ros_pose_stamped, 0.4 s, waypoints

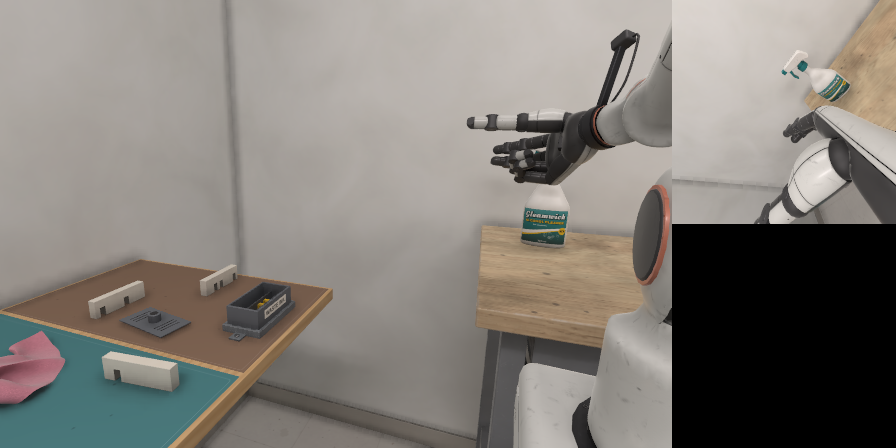R 258 -485 1176, 97 -24 -6, -25 -89 -39, 136, tips 21 -16 175, 33 148 177, 9 149 178, -14 57 94, -30 54 87. Base. Camera 211 339 1190, 41 -88 -23, -91 -42 0
pose: {position: {x: 0.2585, y: -0.4851, z: 1.1761}, orientation: {x: -0.690, y: 0.230, z: -0.685, w: 0.051}}
gripper: {position: 0.1363}
thumb: {thumb_x: 0.0213, thumb_y: -0.0158, thumb_z: 0.1752}
index: {index_x: 0.0330, index_y: 0.1483, index_z: 0.1770}
middle: {middle_x: 0.0088, middle_y: 0.1491, middle_z: 0.1780}
ring: {ring_x: -0.0137, ring_y: 0.0567, ring_z: 0.0940}
little: {little_x: -0.0304, little_y: 0.0538, little_z: 0.0869}
base: {forward: 0.0000, left: 0.0000, turn_left: 0.000}

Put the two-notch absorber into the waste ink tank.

pose: {position: {x: 0.2624, y: -0.4843, z: 1.1756}, orientation: {x: -0.691, y: 0.230, z: -0.684, w: 0.050}}
thumb: {thumb_x: 0.0212, thumb_y: -0.0155, thumb_z: 0.1753}
index: {index_x: 0.0340, index_y: 0.1483, index_z: 0.1770}
ring: {ring_x: -0.0137, ring_y: 0.0568, ring_z: 0.0939}
little: {little_x: -0.0302, little_y: 0.0551, little_z: 0.0856}
base: {forward: 0.0799, left: 0.0320, turn_left: 0.000}
